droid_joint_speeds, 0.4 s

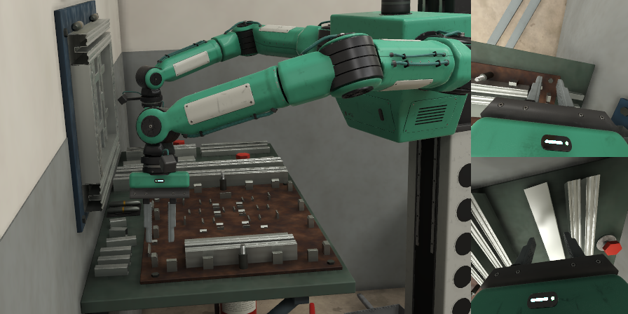R joints 99 79 -113 90 92 -76 29, 526 -597 63, 0 0 -100, -31 -95 0, 60. L joints 98 25 -118 64 -84 73 -69, 770 251 91, 11 18 -98, 95 -30 6, 31. Torso joints 606. Base. Camera 1105 1434 563, -37 -89 -26, -92 40 -4

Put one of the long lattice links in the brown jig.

[-0.01, 0.00, 0.00, 0.00, 0.00, 0.01, 0.00, 0.45, -0.01, 0.03, -0.07, 0.24, -0.42, -0.51, -0.81, 0.72, 0.003, 0.000, 0.000, 0.000]
